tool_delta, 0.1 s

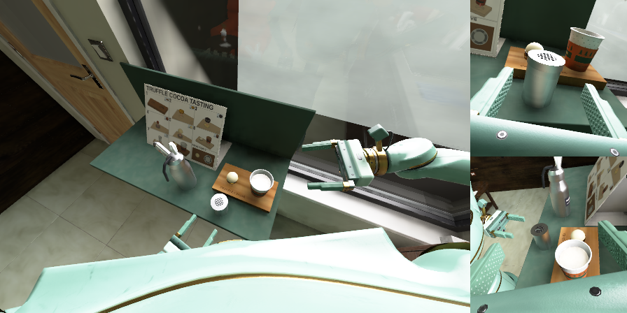R 200 361 222, -93 34 12, 12 -1 99, 110. L -108 572 112, 54 5 84, 84 -2 -54, 80. Base. Head -6 55. Camera 661, 0 82 57, 100 0 0

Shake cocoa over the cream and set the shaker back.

R500500500 L512501491500501500500 B500500500
